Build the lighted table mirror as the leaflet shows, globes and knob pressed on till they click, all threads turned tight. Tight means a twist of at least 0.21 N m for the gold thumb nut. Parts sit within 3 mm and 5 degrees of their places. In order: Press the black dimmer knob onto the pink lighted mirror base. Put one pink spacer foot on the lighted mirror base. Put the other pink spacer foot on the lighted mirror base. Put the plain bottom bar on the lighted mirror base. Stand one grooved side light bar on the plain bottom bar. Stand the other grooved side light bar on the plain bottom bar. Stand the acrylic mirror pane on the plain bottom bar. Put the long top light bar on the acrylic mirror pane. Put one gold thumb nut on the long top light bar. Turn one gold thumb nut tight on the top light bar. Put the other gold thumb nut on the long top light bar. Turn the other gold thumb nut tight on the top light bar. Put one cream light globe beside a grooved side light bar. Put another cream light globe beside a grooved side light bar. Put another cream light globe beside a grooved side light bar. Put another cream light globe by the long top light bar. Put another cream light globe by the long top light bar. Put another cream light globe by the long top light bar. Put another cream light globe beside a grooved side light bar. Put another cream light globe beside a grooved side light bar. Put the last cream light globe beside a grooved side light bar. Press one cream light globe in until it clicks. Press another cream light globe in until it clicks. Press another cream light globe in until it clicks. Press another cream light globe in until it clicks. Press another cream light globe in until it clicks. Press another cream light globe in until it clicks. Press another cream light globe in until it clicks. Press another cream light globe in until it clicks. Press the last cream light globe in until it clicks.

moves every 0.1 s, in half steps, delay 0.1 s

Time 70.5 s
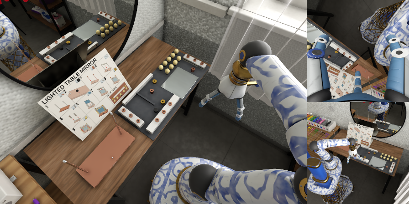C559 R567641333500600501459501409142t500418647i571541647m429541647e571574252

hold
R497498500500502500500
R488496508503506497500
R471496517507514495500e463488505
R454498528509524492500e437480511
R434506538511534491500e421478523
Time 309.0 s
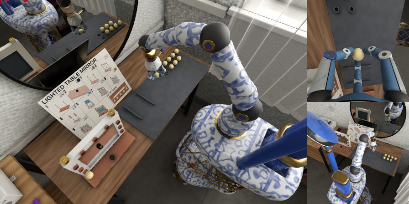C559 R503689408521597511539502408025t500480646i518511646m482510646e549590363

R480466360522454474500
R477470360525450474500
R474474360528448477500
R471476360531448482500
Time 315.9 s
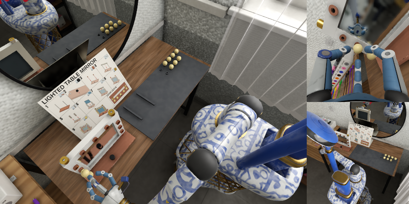C559 R438684268420501560501600499037t500472645i522513646m478513645e537638275

R565490584487530467500t500500501i503502501m497501501
R566490604482536463500t500502500i498499500m502499500
R574490610478540462500t500505499i493496498m507496498
R576492610475540462500t500499501i502501501m498501501
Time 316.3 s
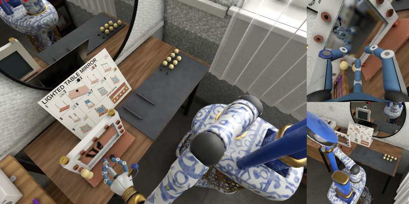C559 R452683286436525573522597486035t500473646i522513646m478512646e537620282

R581492608471538464500
R582492610467538468500
R581492611462536474500
R575494614459536483500
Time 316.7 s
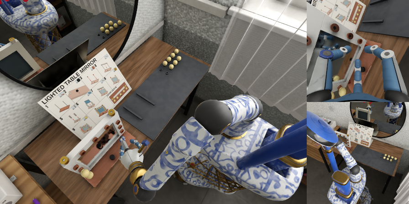C559 R469683309464553577536584459039t500472647i523513646m476513646e539602298

R568494619458536493500
R564496623458536503500
R559498627460534512500
R554498630463534518500
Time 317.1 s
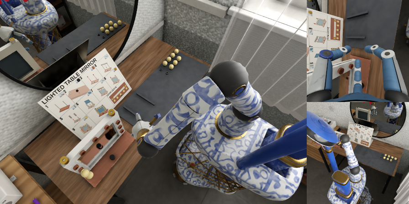C559 R486684337482577562522564426039t500472647i524514647m476514646e551582323

R551500630466540523500
R549502629469546526500
R546502629473554524500
R542504631477562520500
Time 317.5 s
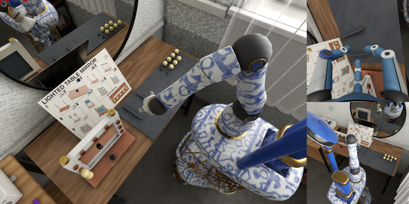C559 R495684360484586549492548413039t500472647i524514647m476514646e562576332

R539504631480568517500
R538506629484572515500
R541506629484574512500
R541510629484574510500
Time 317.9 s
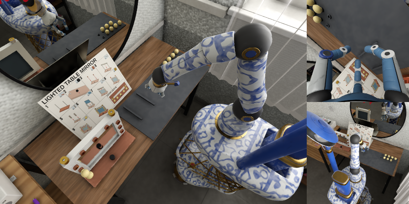C559 R505686390497592540439530427039t500472647i524514647m476514646e563576344

R542512628482576508500
R543516626482576508500
R546518626481576510500
R549522626478574513500
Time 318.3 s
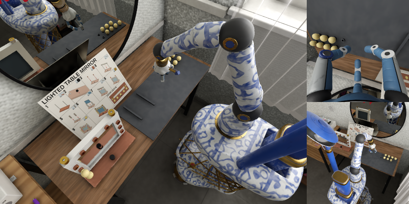C559 R515689417509597524407517467039t500472647i524514647m476514646e559582359

R552524623478570516500
R551526617480564517500
R549530602484554518500
R541532584488542516500
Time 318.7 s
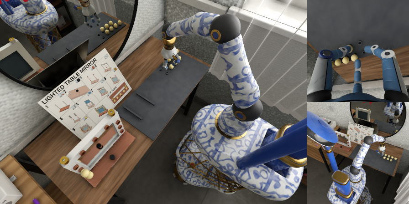C559 R526695440505600505401504511040t500472647i524514647m476514646e560592379

R527532554494526510500
R514530526498512506500
R505520507
hold
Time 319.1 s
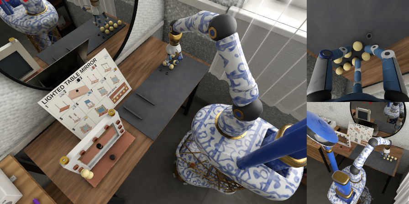C559 R530701448500600501403500523040t500472647i524514647m476514646e562597386

hold
hold
R500522497501502498500
R500542497
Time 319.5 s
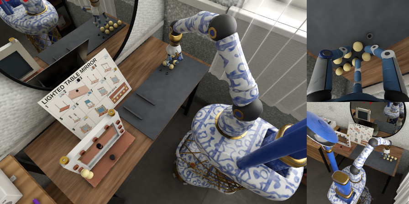C559 R530702447500600502403500523040t500472647i524514647m476514646e562597386

R500550497
R501540498
R501524498
hold
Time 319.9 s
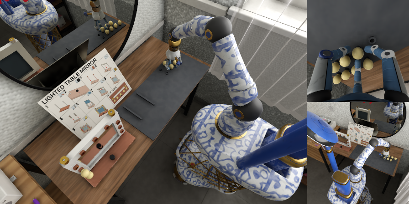C559 R530710447500600502403500524040t500472647i524514647m476514646e560600388

hold
Rt500503500i498499500m502499500
Rt500505500i496498500m504498500
Rt500505500m504498500
Rt500505500i496497500m504498500
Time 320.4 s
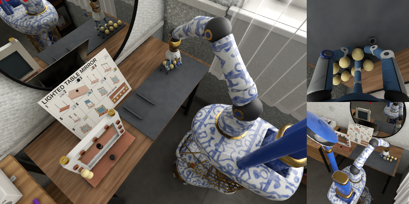C559 R530711447500600502403500524033t500476647i521512647m479512647e560601389

Rt500505500i496497500m504498500
Rt500505500i496497500m504498500
Rt500502499i498499499m501499499
Rt500505498i493496497m506496497
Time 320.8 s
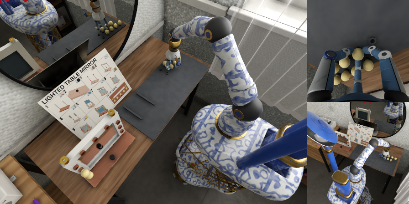C559 R530711447500600502403500524027t500479647i519511647m481511647e560601389

Rt500509495i488493494m511493494
Rt500511495i486492493m514492493
hold
hold
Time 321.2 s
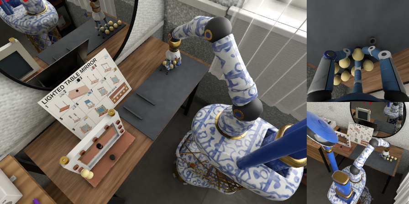C559 R530711447500600502403500524025t500480646i518510646m482511646e560601389

R500488500
R498474499500498500500e498490487
R492462493498494499500
R482454481498488496500
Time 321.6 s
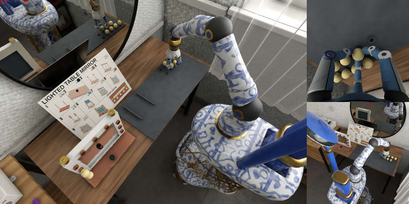C559 R530707447501600502403500523025t500480646i518510646m482511646e560600388

R464446453499472489500
R446440425499456483500
R437438405501444477500
R438440395501438474500
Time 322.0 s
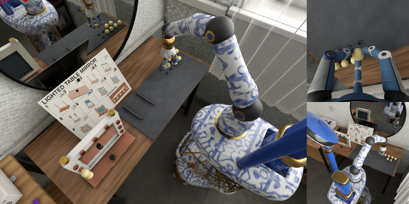C559 R521696436509600503400509500025t500480646i518510646m482511646e557594379

R441436389504436471500
R445434387505434470500
R450434384507432468500
R454434382508430467500
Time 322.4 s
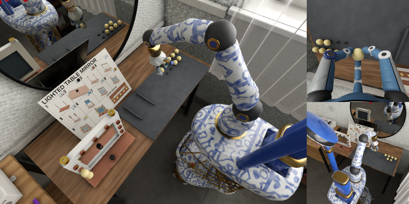C559 R509681410527595517419532451025t500480646i518510646m482511646e552586360

R454438382511428467500
R454444382512428468500
R456452381514430469500
R455458378515430471500
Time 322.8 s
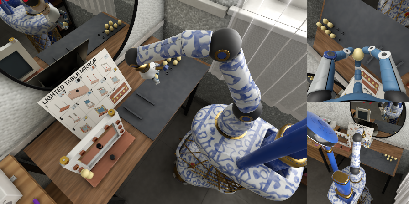C559 R500670389533586538456550426025t500480646i518510646m482511646e551584349

R455466375515430471500
R456474371514430469500
R459486368512432471500
R463494366512434471500
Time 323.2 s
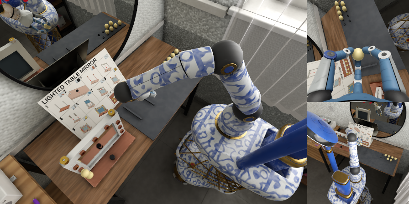C559 R489662360522573565514563424025t500480646i518510646m482511646e547584332

R467502365514434472500
R469508363514434472500
R469510363516434476500
R466510366517434478500i486493493m512492494
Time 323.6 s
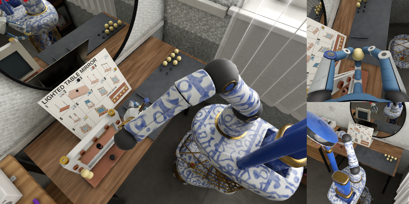C559 R482663335505564577554563444025t500480646i518510646m482511646e544588323

R459512371519434482500
R452514373520434483500
R443514378519436487500
R433514385521438492500
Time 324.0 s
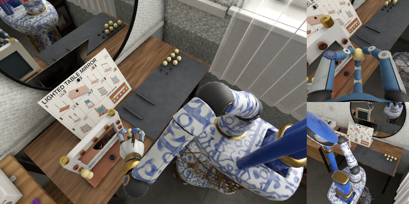C559 R470665304472552580581559491025t500480646i518510646m482510646e539597305

R420516395520438496500
R412516401520440499500
R408514405520442499500
R406514410521446500500
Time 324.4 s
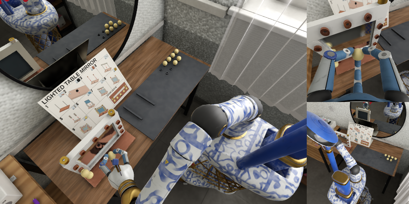C559 R452667282442542570578554533025t500480646i518510646m481510646e536608294

R410512423519452503500
R418510441516460503500
R435504477510474504500
R452502503504486501500
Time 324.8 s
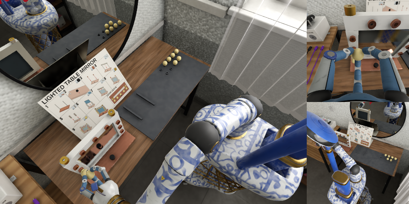C559 R437669269425534557566548557025t500480646i518510646m481510646e534617289

R474498512
R491500508
hold
hold
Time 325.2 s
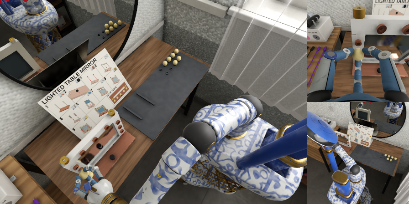C559 R432669270423533555564548560025t500480646i518510646m481510646e532619290

hold
hold
R491494508500502503500
R484490512
R484494512499502502500
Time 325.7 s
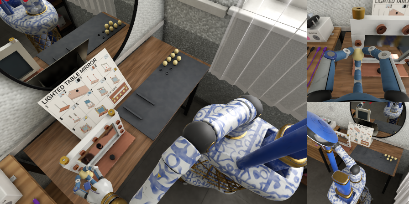C559 R431668271423532555564549560025t500480646i518510646m481510646e532619290

R491498508
R493498505
R496494502502500501500
R499496502503500503500
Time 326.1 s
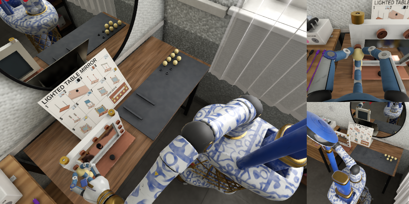C559 R429668273424532556564549559025t500480646i518510646m481510646e531620291

R499498502505500507500
R499502502507502522500
R499508502504504538500
R499512502487508558500i488491493m513494494
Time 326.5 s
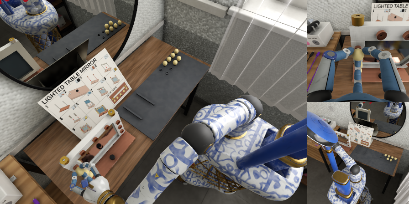C559 R429668273421522558559553560025t500481646i517511646m481510646e532623287

R499514504465510573500
R496510505445508574500e492546485
R496506505434504569500e490530499
R498502506430502561500
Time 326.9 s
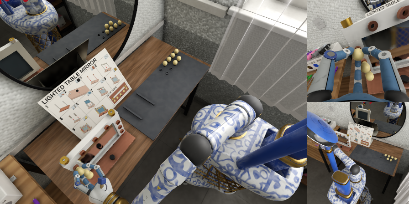C559 R428670273420500559527589536025t500481646i518510646m482511646e531632284

R498500506435500552500
R496500505458500532500
hold
hold
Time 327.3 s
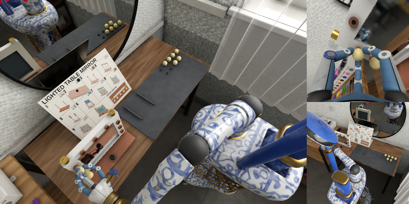C559 R428670273420498559497600500025t500481646i518510646m482511645e530633284

hold
R497498503498500499500t500505498i493496497m506496498
R500498503t500501500i500500501m501500500
Rt500499500i501500500m499500500
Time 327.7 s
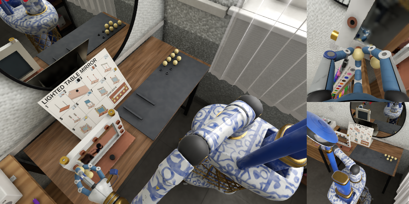C559 R428670273419498559497600499026t500481646i519510646m482512646e530633285

Rt500498500i501500500m499501500
R497500503i501500499m499500499
Rm499500500
Rt500495500i504502500m496502500
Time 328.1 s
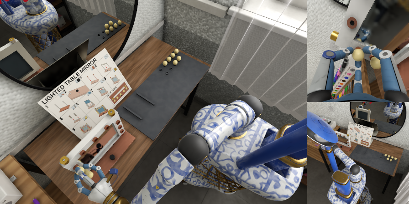C559 R428670274420498559497600499030t500478646i520511646m480513646e530633285

Rt500492500i506504500m492504500
Rm493503500
Rm496501500
Rm500500501
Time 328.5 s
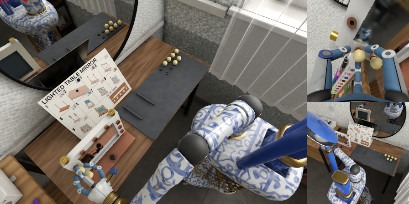C559 R428670274420498559497600499043t500471646i525514646m474516646e530632285

hold
R504500498
R508500494
R516500488
R524500481
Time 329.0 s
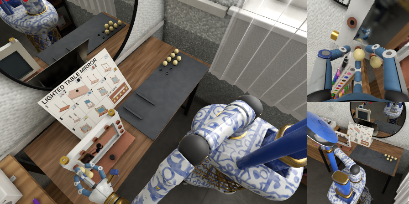C559 R429670272420498559497600499044t500471646i526515646m474515647e531632284

R534500482500502497500m501499500
R542500489498504496500t500504499i495497499m505496498
R549498511493508486500t500501500i499500500m501499500
R555498546489514477500t500502499i497499499m503498499
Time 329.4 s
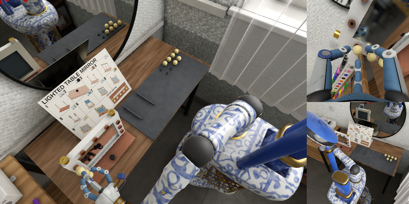C559 R438670271421503561502600497038t500473646i524514646m477513646e534626283

R563498577481520470500t500505499i493496498m507496498e502412558
R574502595475526465500t500501500i499499500m501499500
R583502602472530465500t500504499i495497498m505497498
R586502605471532466500t500497502i504502502m495503502
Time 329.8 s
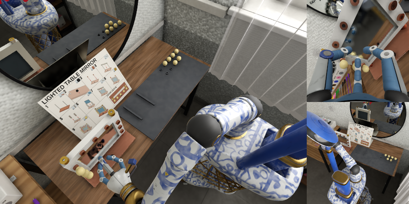C559 R451672286432526569520597483032t500475645i521512645m480511645e535612293

R586504605471536469500
R583504608471540472500t500496501
R579504610472544478500
R574504613473546482500
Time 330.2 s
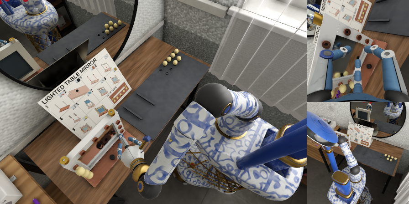C559 R471674311460554574530584455039t500472647i524514647m476514647e541593312

R567506618475550483500
R559504624478554486500
R549508629481556488500
R541512629480558490500
